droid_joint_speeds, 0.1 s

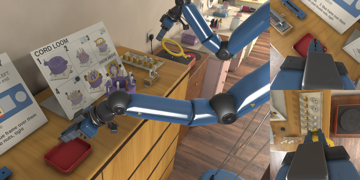R joints 10 25 113 0 -112 0, 599 -308 1194, 43 -8 -90, -18 -98 0, 23. L joints 14 37 64 -2 -48 2, 798 406 1113, 76 22 -61, 27 -96 0, 7. Torso joints 831. Camera 464 869 1676, 18 -80 -58, -97 -23 2

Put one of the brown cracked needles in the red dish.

[-0.01, 0.00, 0.01, 0.00, -0.01, 0.00, 0.90, 0.00, -0.03, -0.06, 0.00, 0.09, 0.00, 1.00, -0.001]
